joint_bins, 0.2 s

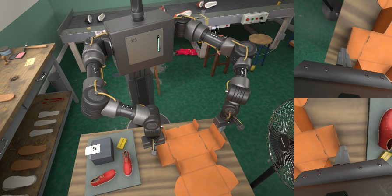R joints 87 15 -113 88 -67 -2 -11, 528 -138 83, 0 -1 -100, -12 -99 1, 0. L joints 82 28 -103 78 -72 -3 -47, 574 261 84, 0 0 -100, -11 -99 0, 0. Torso joints 809. Base. Camera 929 -266 919, -67 20 -72, 36 93 -8

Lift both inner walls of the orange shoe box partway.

128 125 129 127 127 128 130 0 129 126 127 131 128 128 132 0 128 128 128 128
